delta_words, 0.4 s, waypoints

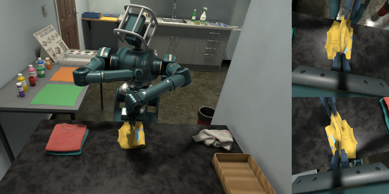R -15 647 914, -1 91 -40, -100 0 2, 7. L -18 645 779, 1 92 40, 100 0 -3, 5. Base. Camera 1540, 4 52 85, 100 -8 0

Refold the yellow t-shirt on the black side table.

R right 0 tipaway 0 close 1 L right 0 tipaway 0 close 5 B491562535
